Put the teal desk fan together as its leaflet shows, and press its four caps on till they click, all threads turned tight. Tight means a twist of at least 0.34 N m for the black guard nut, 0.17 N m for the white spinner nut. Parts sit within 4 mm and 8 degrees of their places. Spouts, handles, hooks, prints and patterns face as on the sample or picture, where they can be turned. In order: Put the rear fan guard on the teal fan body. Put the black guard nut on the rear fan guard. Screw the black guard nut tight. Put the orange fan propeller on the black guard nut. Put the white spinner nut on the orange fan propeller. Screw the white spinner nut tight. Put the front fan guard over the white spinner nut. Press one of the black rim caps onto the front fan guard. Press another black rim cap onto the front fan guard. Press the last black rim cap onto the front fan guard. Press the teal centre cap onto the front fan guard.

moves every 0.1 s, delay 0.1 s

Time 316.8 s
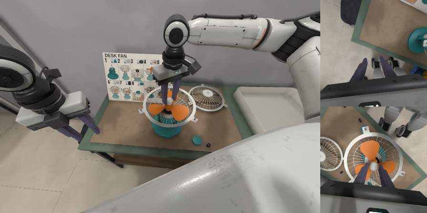C551 R509588329500600500416500446039e583522318 L434590288500600500591500542048e378511238 E479551

hold
hold
hold
hold
R500501500500507500500
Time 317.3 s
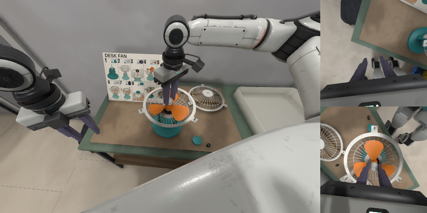C551 R509588329500600500426500433030e583522318 L434590288500600500591500542048e378511239 E479551

R500502500500515500500
R500502500500524500500
R500502500500530500500
R500502500500533500500e499498500
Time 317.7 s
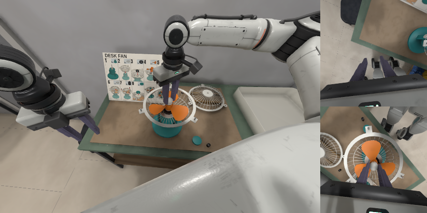C550 R509588329500600500413500450030e583522318 L434590288500600500591500542048e378511239 E479551

R499502500500534500500
R499502500500534500500
R499502500500534500500
R499502500500534500500e502496499
